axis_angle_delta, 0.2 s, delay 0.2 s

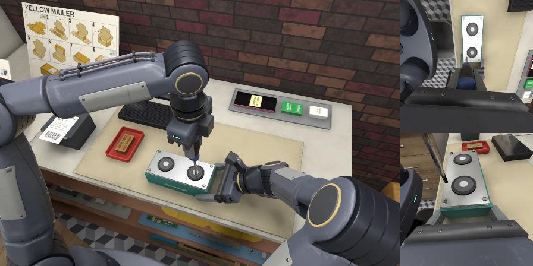R 412 -37 826, -3 81 -58, 100 4 0, 90. L 384 -23 1039, 0 0 -100, 100 -8 0, 29. Base. Camera 69 -184 1542, 56 25 -79, 37 -93 -4

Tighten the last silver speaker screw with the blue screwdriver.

right position: -0.1 0.1 0.0; rotation: -0.38 0.46 0.80 0.4; gripper: 8.0
left position: -0.4 -1.6 -0.8; rotation: 0.01 0.02 1.00 12.3; gripper: 0.0
base: 0.0 0.0 0.0
